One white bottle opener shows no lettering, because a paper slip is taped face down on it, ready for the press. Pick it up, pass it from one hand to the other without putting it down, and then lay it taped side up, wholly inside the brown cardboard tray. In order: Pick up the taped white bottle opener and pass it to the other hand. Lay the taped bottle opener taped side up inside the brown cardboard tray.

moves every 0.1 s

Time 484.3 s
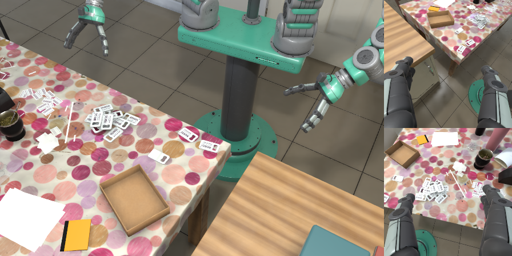C549 R406714532480573434405501530126t500425646i512574647m488574647e444625622 L581715459424563484478498598126t500575645i512426647m488426647e653638521

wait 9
R501501499
R505503494502497501500t500506500i500494500m500494500
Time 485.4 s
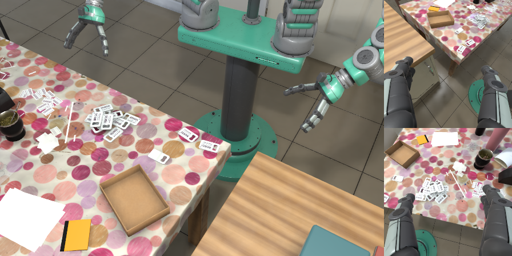C549 R406714532480573434405501530126t500425646i512574647m488574647e444625622 L581715459424563484478498598126t500575645i512426647m488426647e653638521

R510506487504494501500t500512500i500489500m500489500
R516509480505491502500i500489500m500489500
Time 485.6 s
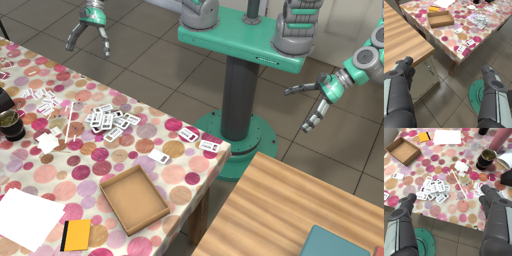C549 R408715529482574436403499526120t500431646i512568647m488568647e444625618 L581715459424564484478498598126t500575645i512426647m488426647e653638521

R521512475507489503500t500510499i500489499m500489499
R524514470508487503500t500507500i500489500m500489500
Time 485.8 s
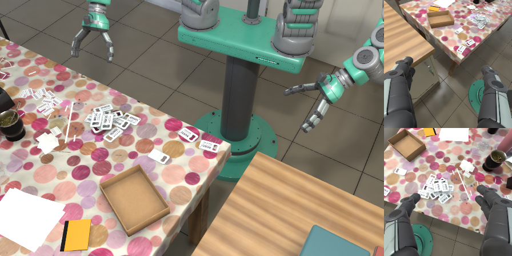C549 R413718524486577438402496518107t500437646i512561647m488561647e445624612 L581715459424564484478498598126t500575645i512426647m488426647e653638521

R525515467508485503500t500506500i500489500m500489500
R526516467508485504500t500505500i500488500m500488500
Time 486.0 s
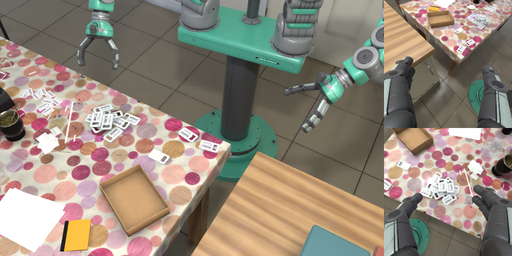C549 R418721517490581442400493507096t500441646i512554647m488554647e445625602 L581715459424564484478498598126t500575645i512426647m488426647e653638521

R527517468509485504500t500506500i500489499m500489499
R527518468509485503500t500507500i500489494m500489494
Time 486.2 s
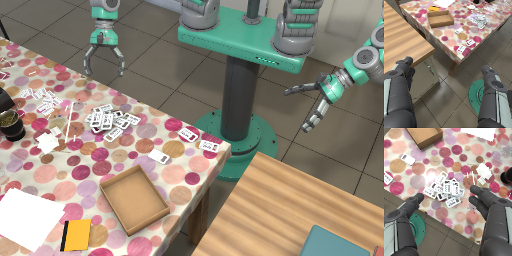C549 R424725511494584447401490495086t500445646i512547647m488547647e447625592 L581715459424564484478498598126t500575645i512426647m488426647e653638521

R526517467509485503500t500508500i500488489m500488489
R526518468509485503500t500509499i500489487m500489487
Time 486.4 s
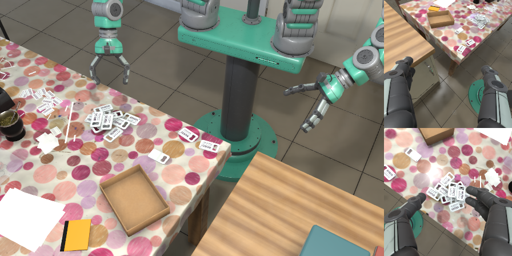C549 R430729504498588452402489483073t500449646i512540642m488540642e449627582 L581715459424564484478498598126t500575645i512426647m488426647e653638521

R526520468508485504500t500509495i500496493m500496493
R525519468508486504500t500509492i500498495m500498495
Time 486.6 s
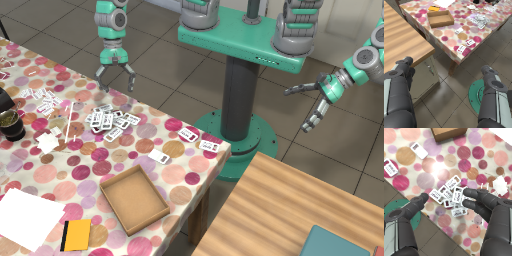C549 R436733497501591458405487472062t500455645i512534634m488534634e452629572 L581715459424564484478498598126t500575645i512426647m488426647e653638521

R526520469509485503500t500509489
R526521468509485503500t500505493i500499498m500499498
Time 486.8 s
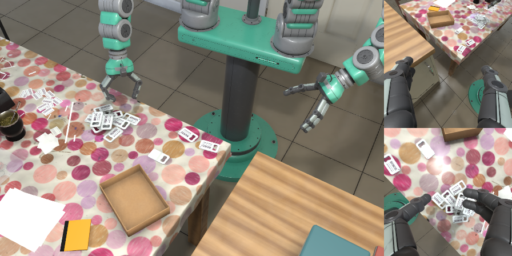C549 R441738490503593464409488460056t500461638i512534633m488534633e455632561 L581715459424564484478498598126t500575645i512426647m488426647e653638521

R526521468508485504500t500504494
R526523469508485504500t500503496
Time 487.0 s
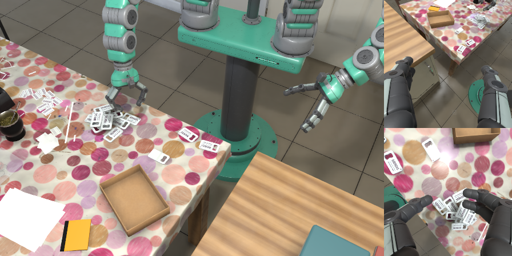C549 R447742484504596471414488449052t500464634i512533632m488533632e459636551 L581715459424564484478498598126t500575645i512426647m488426647e653638521

R524522470508486504500t500501502i500498499m500498499
R524526471509486503500t500499502i500500499m500500499
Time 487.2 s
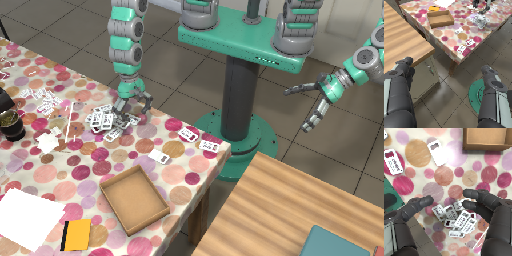C549 R452747477504597478421490440050t500465633i512533632m488533632e464640541 L581715459424564484478498598126t500575645i512426647m488426647e653638521

R524526471509485503500t500501500i500499500m500499500
R523528471508485504500t500501496i500501500m500501500
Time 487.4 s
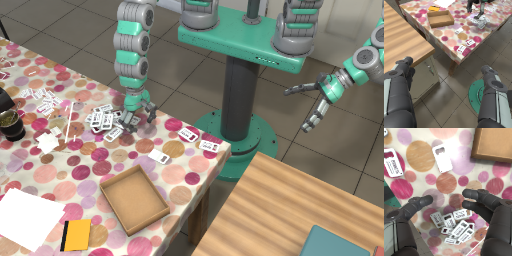C549 R457753471504599485428493431051t500464634i512532631m488532631e469647531 L581715459424564484478498598126t500575645i512426647m488426647e653638521

R522529474508485504500
R519527478507487503500
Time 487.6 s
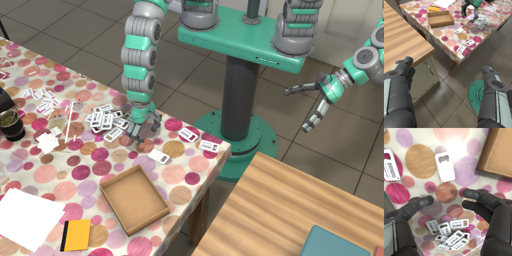C549 R462759466503600492437495423050t500466631i512533632m488533632e474653522 L581715459424564484478498598126t500575645i512426647m488426647e653638521

R515526482506489502500
R510519487504492502500
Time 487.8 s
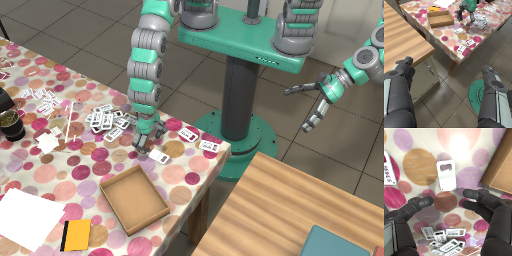C549 R466764462502600497444499417050t500466631i512533632m488533632e478660516 L581715459424564484478498598126t500575645i512426647m488426647e653638521

R507515492503494502500
R503507496
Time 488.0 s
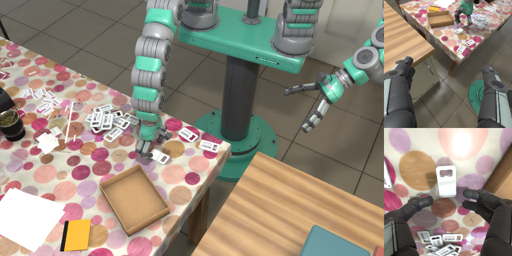C549 R467768460500600500448500415050t500466631i512533632m488533632e480664512 L581715459424564484478498598126t500575645i512426647m488426647e653638521

hold
hold
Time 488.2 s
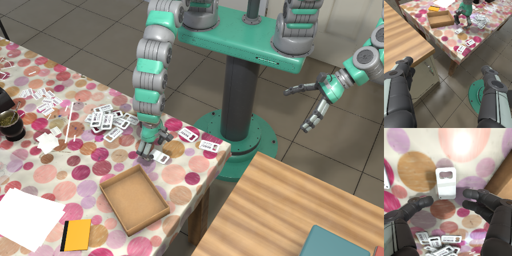C549 R467768460500600500448500414050t500466631i512533632m488533632e480665512 L581715459424564484478498598126t500575645i512426647m488426647e653638521

hold
R500505501
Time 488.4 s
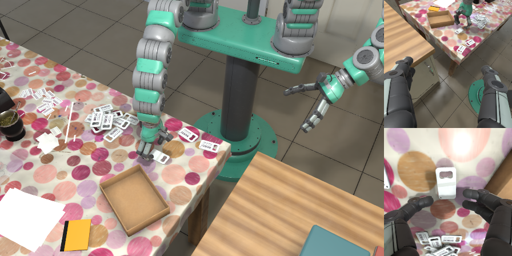C549 R467768460500600500448500415050t500466631i512533632m488533632e480664512 L581715459424563484478498598126t500575645i512426647m488426647e653638521

R500511502
R500514502
